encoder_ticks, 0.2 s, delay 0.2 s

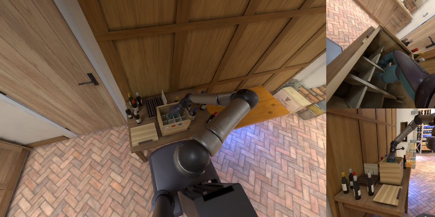R joints 63 82 49 96 -31 42 -102, 440 -74 146, 2 1 -100, -1 100 1, 11, tips 15 34 124, 24 60 125, 6 60 125, -10 41 58, -22 41 52. Torso joints 878. Base. Camera 10 133 991, 53 -14 -84, -26 -97 0
2770,2979,2607,3139,1694,2526,883,11,15,34,124,24,60,125,6,60,125,-10,41,58,-22,41,52,878,0,0,2048

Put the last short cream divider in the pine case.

2780,2947,2625,3157,1706,2542,893,21,15,29,124,24,64,125,6,65,125,-10,40,63,-22,41,58,879,0,0,2048
